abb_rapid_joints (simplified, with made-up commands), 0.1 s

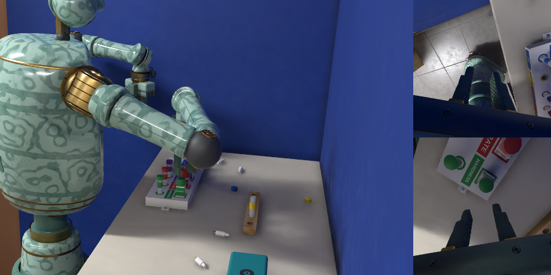R joints 67 50 -70 130 118 -123 21, 350 -191 126, -1 2 -100, 99 13 -1, 34. L joints 98 60 -94 121 124 -107 -65, 399 262 176, 0 1 -100, 35 -94 -1, 28. Torso joints 372. Base. Camera -371 -1536 731, 48 82 -31, 87 -49 5
T_ROB_R: MoveAbsJ [66.6,50.1,-69.6,130.3,117.6,-122.7,20.7], v10, fine, tool0;
T_ROB_R: g_MoveTo 33.6;
T_ROB_L: MoveAbsJ [97.6,60.3,-94.0,121.3,123.7,-106.7,-64.6], v10, fine, tool0;
T_ROB_L: g_MoveTo 27.8;
Set_torso [371.9];
Set_base [0.0,0.0,0.0];

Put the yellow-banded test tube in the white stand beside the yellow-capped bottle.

T_ROB_R: MoveAbsJ [64.0,54.3,-64.3,122.7,117.3,-122.2,8.0], v400, fine, tool0;
T_ROB_L: MoveAbsJ [97.3,60.2,-94.1,121.1,123.4,-106.5,-64.7], v20, fine, tool0;
Set_torso [373.4];
Set_base [-0.1,-0.1,0.0];
